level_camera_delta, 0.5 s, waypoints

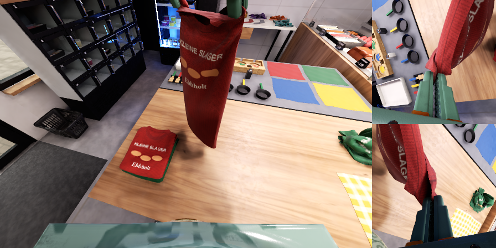R 78 35 260, 40 86 31, 69 -51 52, 3. L -20 43 395, 40 87 29, -68 50 -54, 5. Base. Head 0 52. Camera 1351, 0 78 62, 100 0 0

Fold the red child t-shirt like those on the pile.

R538505468502531495497 L576504490503531495496 B500500500 E501500
